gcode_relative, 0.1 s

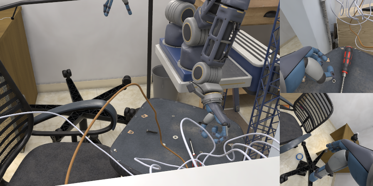R 521 7 951, 0 0 -100, 100 0 0, 81, tips 13 -10 103, 18 89 104, 3 90 105, -11 90 102. L 323 601 720, 48 35 -80, 59 -80 0, 11, tips 14 -23 90, 15 -56 91, 6 -37 62, -8 -34 55. Camera 650 1224 1289, -16 -84 -51, -98 18 1

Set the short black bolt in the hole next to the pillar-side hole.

T1 G91 G1 X0.0 Y0.1 Z0.0
T2 G91 G1 X-13.6 Y-9.3 Z-2.0 A0.0 B0.1 C-6.8 S11.0
